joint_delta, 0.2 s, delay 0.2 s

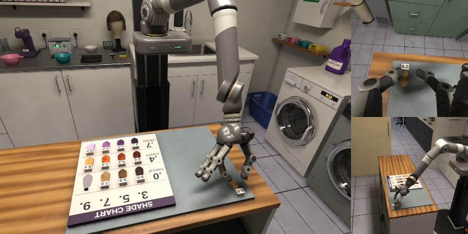R joints -25 64 -15 86 56 -2 57, 790 139 83, 55 -4 -83, -1 -100 5, 33, tips 0 -29 176, 30 125 157, 0 27 178, -30 122 159. Torso joints 968. Base. Camera 1218 -208 617, -81 24 -53, 26 97 4

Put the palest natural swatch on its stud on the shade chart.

R512519532488503454512501t500500500m500500500r500503497
